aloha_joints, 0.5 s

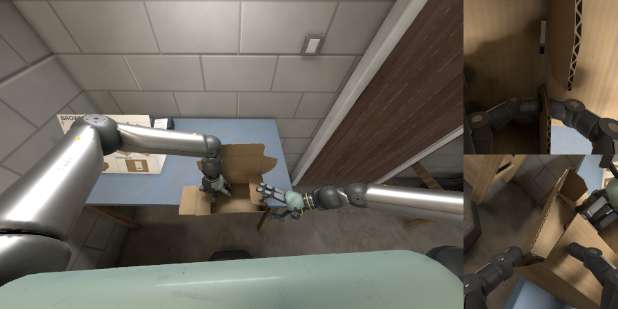R joints 63 77 -114 120 -13 20 75, 335 -159 75, 8 84 -54, 67 36 66, 50, tips 0 -30 144, 23 96 134, 0 38 146, -23 98 133. L joints 82 16 -112 97 -71 -11 80, 440 65 19, -1 6 -100, 4 100 6, 0, tips 0 11 129, 23 -80 144, 0 -5 130, -23 -82 143. Torso joints 787. Base. Head -3 52. Camera 126 -4 707, 62 -3 -79, -5 -100 0
[1.428, 0.273, -1.953, 1.702, -1.234, -0.192, 1.392, 0.00, 0.000, 0.011, 0.129, 0.023, -0.080, 0.144, 0.000, -0.005, 0.130, -0.023, -0.082, 0.143, 1.103, 1.342, -1.982, 2.092, -0.226, 0.342, 1.302, 0.39, 0.000, -0.030, 0.144, 0.023, 0.096, 0.134, 0.000, 0.038, 0.146, -0.023, 0.098, 0.133, 0.787, 0.000, 0.000, 0.000, -0.054, 0.906]

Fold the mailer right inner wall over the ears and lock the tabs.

[1.413, 0.197, -1.981, 1.637, -1.281, -0.194, 1.432, 0.00, 0.000, -0.008, 0.115, 0.023, -0.078, 0.145, 0.000, 0.023, 0.105, -0.023, -0.079, 0.144, 1.023, 1.296, -2.031, 1.983, 0.001, 0.525, 1.238, 0.34, 0.000, -0.028, 0.144, 0.023, 0.101, 0.131, 0.000, 0.028, 0.145, -0.023, 0.103, 0.129, 0.786, 0.000, 0.000, 0.000, -0.057, 0.904]
